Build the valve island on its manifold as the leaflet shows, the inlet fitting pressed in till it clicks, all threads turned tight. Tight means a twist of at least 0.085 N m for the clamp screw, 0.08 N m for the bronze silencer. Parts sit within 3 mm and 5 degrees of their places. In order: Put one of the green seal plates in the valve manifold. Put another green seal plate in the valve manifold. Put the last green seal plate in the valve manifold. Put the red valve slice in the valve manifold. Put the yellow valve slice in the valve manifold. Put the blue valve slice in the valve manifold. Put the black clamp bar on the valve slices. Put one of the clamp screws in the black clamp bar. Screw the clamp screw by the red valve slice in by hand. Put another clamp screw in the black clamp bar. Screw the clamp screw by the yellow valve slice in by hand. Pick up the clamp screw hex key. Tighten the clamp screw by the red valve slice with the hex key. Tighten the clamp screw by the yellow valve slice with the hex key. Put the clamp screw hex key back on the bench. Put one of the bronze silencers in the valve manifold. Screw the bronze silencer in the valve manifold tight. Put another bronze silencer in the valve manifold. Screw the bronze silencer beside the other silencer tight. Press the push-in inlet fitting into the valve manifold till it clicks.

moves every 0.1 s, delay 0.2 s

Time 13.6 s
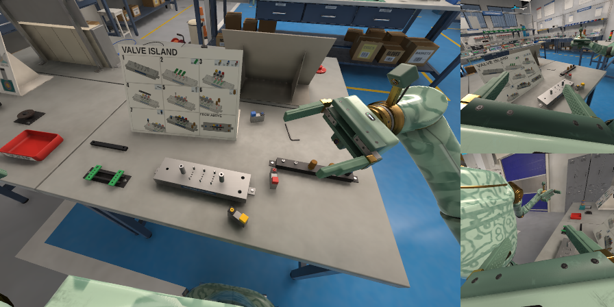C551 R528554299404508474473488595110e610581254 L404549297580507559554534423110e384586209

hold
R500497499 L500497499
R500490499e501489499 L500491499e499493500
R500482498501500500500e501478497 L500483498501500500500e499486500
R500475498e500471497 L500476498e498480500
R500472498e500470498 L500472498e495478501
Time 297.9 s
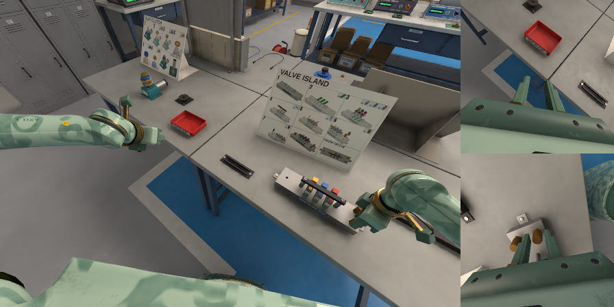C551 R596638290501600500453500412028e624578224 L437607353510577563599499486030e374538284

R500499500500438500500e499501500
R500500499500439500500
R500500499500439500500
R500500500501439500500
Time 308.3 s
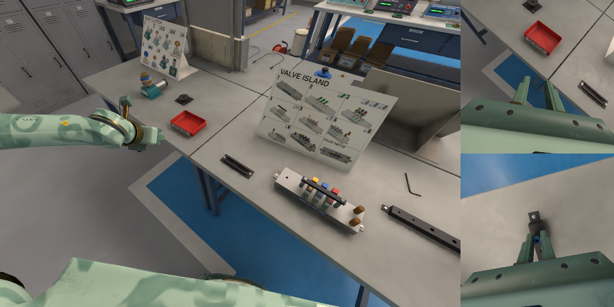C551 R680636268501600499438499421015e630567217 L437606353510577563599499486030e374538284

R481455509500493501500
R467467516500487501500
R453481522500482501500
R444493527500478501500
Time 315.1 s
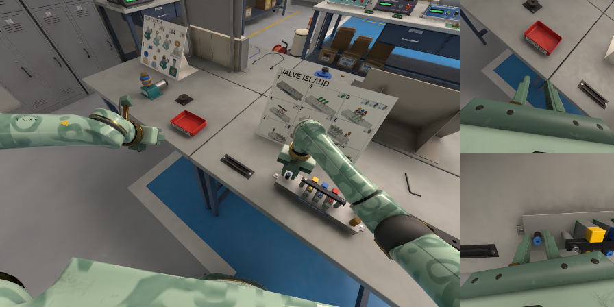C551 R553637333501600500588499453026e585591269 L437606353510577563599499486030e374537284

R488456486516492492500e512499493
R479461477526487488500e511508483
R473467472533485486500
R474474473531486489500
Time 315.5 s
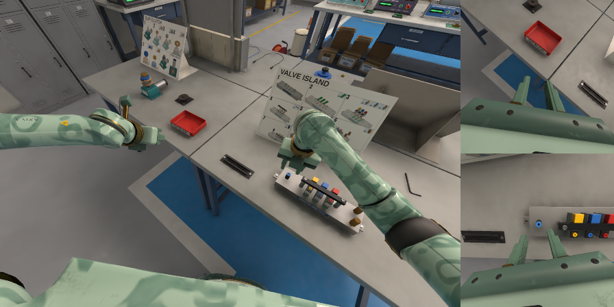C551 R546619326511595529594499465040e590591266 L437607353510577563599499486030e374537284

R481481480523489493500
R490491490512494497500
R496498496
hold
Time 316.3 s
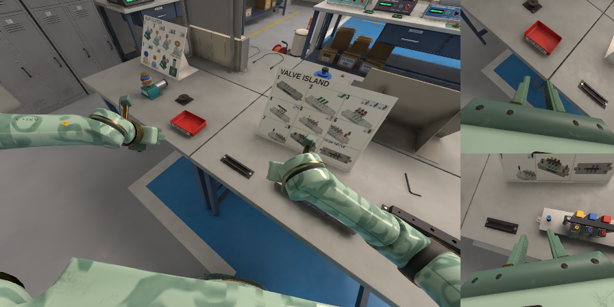C551 R540612320514582556597499478040e592595259 L437606353510577563599499486030e374538284

hold
R500500500
hold
hold
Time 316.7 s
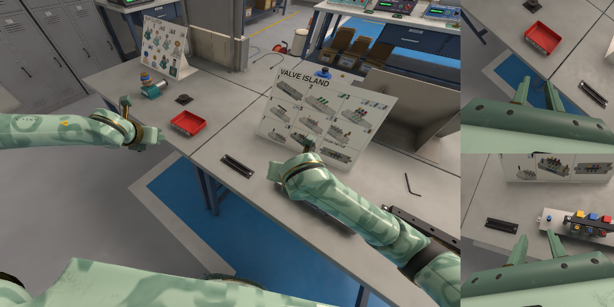C551 R539612320514582556597499478040e592595259 L437606353510577563599499486030e374538284

done
